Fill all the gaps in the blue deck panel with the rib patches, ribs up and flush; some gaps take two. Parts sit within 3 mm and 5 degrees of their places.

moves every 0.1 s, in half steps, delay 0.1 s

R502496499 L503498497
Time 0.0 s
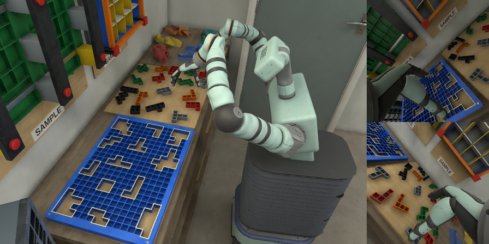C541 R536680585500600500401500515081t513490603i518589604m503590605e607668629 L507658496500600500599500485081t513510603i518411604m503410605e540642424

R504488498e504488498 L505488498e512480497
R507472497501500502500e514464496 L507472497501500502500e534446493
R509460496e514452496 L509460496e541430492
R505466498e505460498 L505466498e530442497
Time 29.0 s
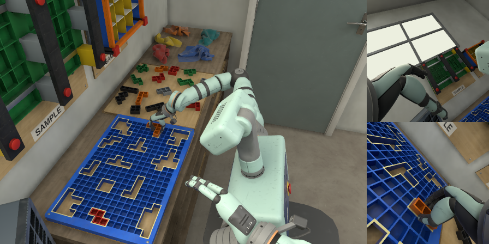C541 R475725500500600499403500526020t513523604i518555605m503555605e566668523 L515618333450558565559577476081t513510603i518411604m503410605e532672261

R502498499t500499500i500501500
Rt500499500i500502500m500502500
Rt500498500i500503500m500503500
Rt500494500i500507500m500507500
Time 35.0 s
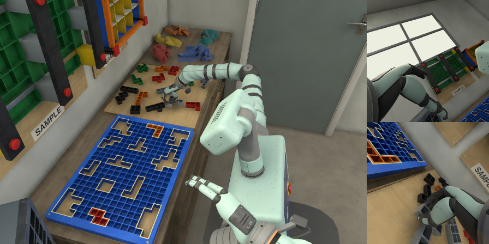C541 R487721549500600500400500509019t513523604i517555605m504554605e576661521 L515618333450558565559577476081t513510603i518411604m503410605e532672261

R479484435500466500500
R479492430500464500500
R478496429498464501500
R477496431498466501500
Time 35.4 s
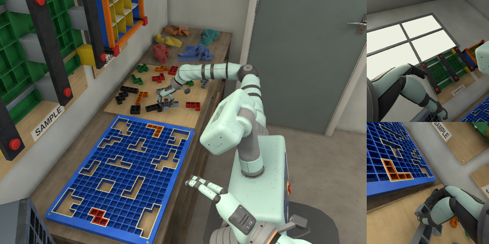C541 R483718536500600500401500485019t513523604i517555605m504554605e575662521 L515618333450558565559577476081t513510603i518411604m503410605e532672261

R477496431500466500500
R479496430500464500500
R479496430500464500500e469516503
R479498430500464500500e461514502
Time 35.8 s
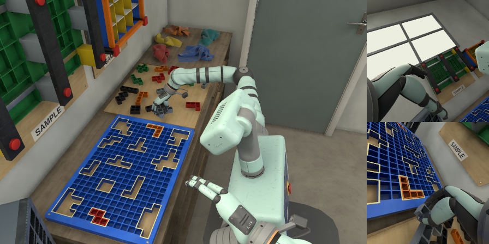C541 R477718521500600500409500459019t513523604i517555605m504554605e570666522 L515618333450558565559577476081t513510603i518411604m503410605e532672261

R479496430500464500500
R477496431498466501500
R477496431498466501500
R480496432500464500500
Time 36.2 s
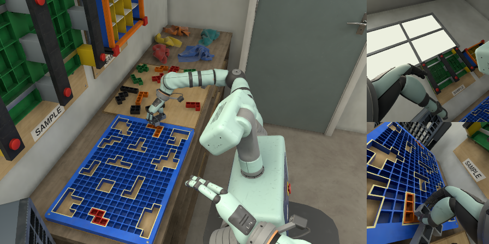C541 R471718504500600500425500434019t513523604i517555605m504554605e559671523 L515618333450558565559577476081t513510603i518411604m503410605e532672261

R480496432500464500500
R477496431500466500500
R477496431500466500500
R479498430498464501500
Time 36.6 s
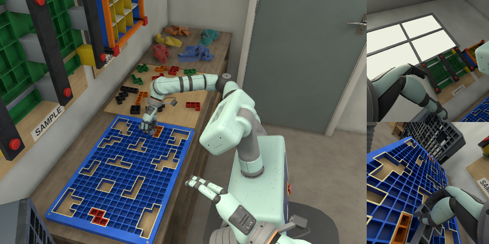C541 R467718491500600500443500418019t513523604i517555605m504554605e550675522 L515618333450558565559577476081t513510603i518411604m503410605e532672261

R480498432498466501500
R482504442500472500500
R486512456500478500500
R493510470500484500500
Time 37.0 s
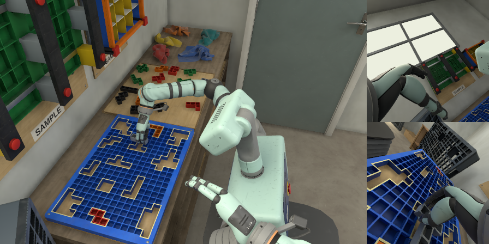C541 R462718476500600500465500406019t513523604i517555605m504554605e537679518 L515618333450558565559577476081t513510603i518411604m503410605e532672261

R497504484501492502500
R499502494
Rt500515496i500491498
hold
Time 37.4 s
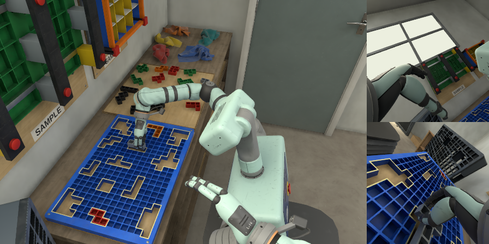C541 R460721472500600500473500404019t513522604i517555605m504554605e533681516 L515618333450558565559577476081t513510603i518411604m503410605e532672261

R503496501
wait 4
R503498501
hold
hold
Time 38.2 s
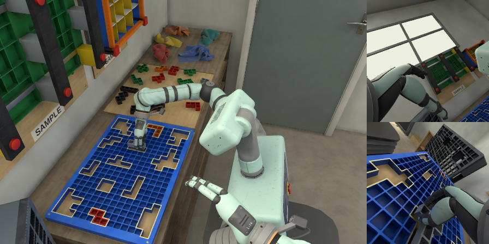C541 R460721472500600500473500404019t513522604i517554605m504554605e534681516 L515618333450558565559577476081t513510603i518411604m503410605e532672261

hold
R504502500499496498500
R504508500499494498500
R502510499
R502510499
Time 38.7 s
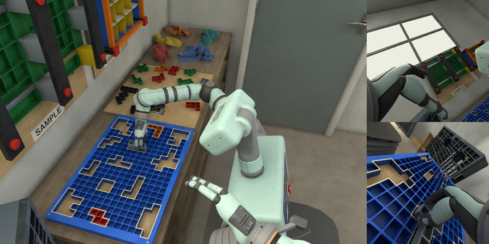C541 R461722472501600500475500403019t513522604i517554605m504554605e533682516 L515618333450558565559577476081t513510603i518411604m503410605e532672261

R503510501
R504510500t500512497i500494498m500495498
R502508499t500504499i500498499m500498499
R502502499t500499500i500501500m500501500
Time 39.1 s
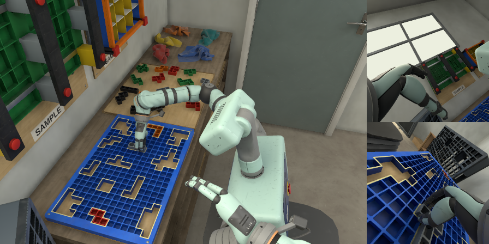C541 R461725472501600500475500403020t512522604i518554605m504554605e533684516 L515618333450558565559577476081t513510603i518411604m503410605e532672261

Rt500499500i500501500m500501500
Rt500499500i500502500m500502500
Rt500498500i500503500m500503500
Rt500495500i500506500m500507500
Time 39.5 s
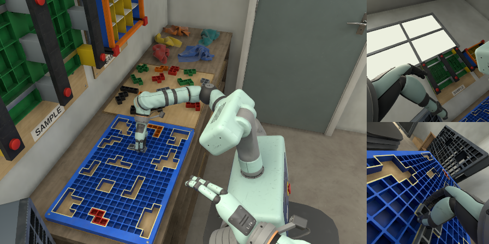C541 R461726472501600500475500403024t512520604i518556605m504556605e533684516 L515618333450558565559577476081t513510603i518411604m503410605e532672261

Rt500495500i500506500m500507500
hold
hold
Ri500501500
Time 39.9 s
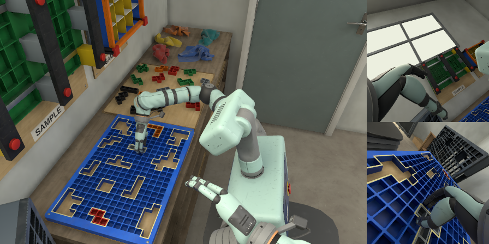C541 R461726472501600500475500403035t512515604i518562605m504563605e533684516 L515618333450558565559577476081t513510603i518411604m503410605e532672261

hold
R503488501
R501478502t501498500i500503500m500503500e492484497
R488468508500508500500t501492500i500509500m500508500
R474466516500516500500t500488500i500513500m500512500
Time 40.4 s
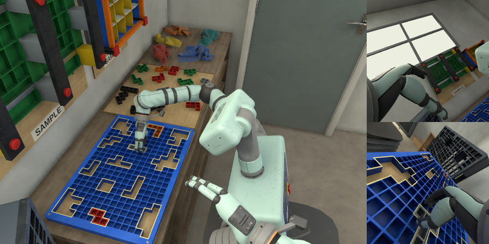C541 R461723472501600500475500403037t512514604i518564605m504564606e533682516 L515618333450558565559577476081t513510603i518411604m503410605e532672261

R461474525500526500500
R451482531500532500500t500494500
R445490534500536500500
R445496534503536501500
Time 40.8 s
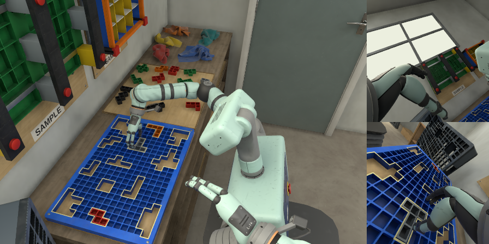C541 R452718477501600499458500409060t512503604i518576605m503576606e530679514 L515618333450558565559577476081t513510603i518411604m503410605e532672261

R448498535503536501500
R446496536501536502500
R445498534501536502500
R445498534501536502500
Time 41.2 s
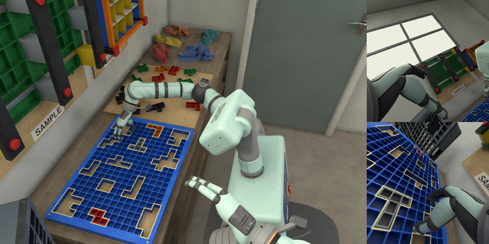C541 R438718486501600499433501426062t513502605i518577605m503576606e523679510 L515618333450558565559577476081t513510603i518411604m503410605e532672261

R445498534501536502500
R447498533503534501500
R455498527503530501500
R465498520501524502500
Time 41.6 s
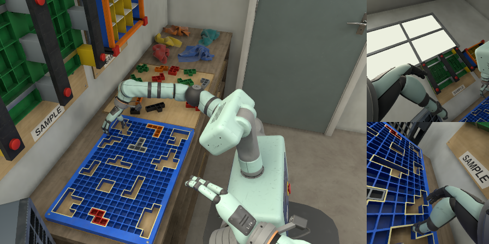C541 R426718494502600499416501446062t513502605i518577605m503576606e516679504 L515618333450558565559577476081t513510603i518411604m503410605e532672261

R478496514501516502500
R489496509503510501500
hold
R503498501501500502500
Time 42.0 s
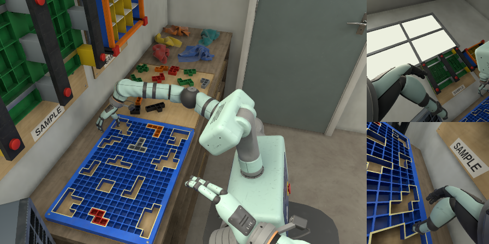C541 R421718497501600500411501455062t513502605i518577605m503576606e513679501 L515618333450558565559577476081t513510603i518411604m503410605e532672261

hold
hold
hold
B502494500
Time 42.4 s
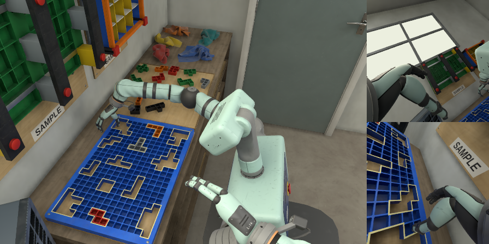C541 R421718497501600500411501455062t513502605i518577605m503576606e513679502 L515618333450558565559577476081t513510603i518411604m503410605e532672261

B505484500
B508473500
B511463500
B514454500
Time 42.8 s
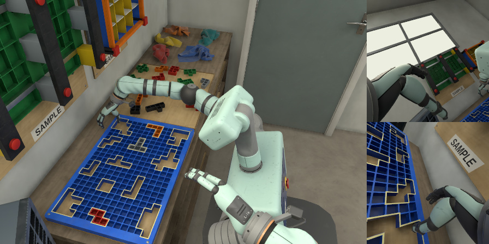C541 R421718508501600500411501455062t513502605i518577605m503576606e513679513 L515619344450558565559577476081t513510603i518411604m503410605e532671272

B517447500
R502496499 B518442500
B519439500
B519439500
